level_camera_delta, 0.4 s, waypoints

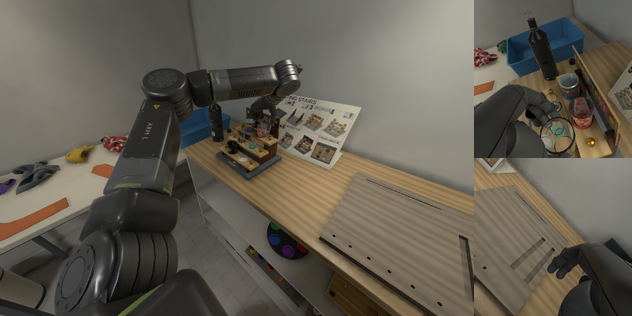R 485 278 -35, 4 100 8, 51 -9 85, 61, tips 14 9 124, 24 85 126, 6 85 125, -10 40 66, -21 39 60. L 109 263 606, 24 94 25, 72 0 -69, 40, tips 15 -19 124, 24 -75 126, 6 -73 125, -10 -42 56, -22 -42 51. Base. Head 46 34. Camera 511, -2 59 81, 100 3 0

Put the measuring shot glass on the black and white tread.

R499499500500499500501t500499500i500500500m500500500r500500500l500500499 L412532504500484501486t501486498i499507499m500506499r500501501l501501500 B500500500
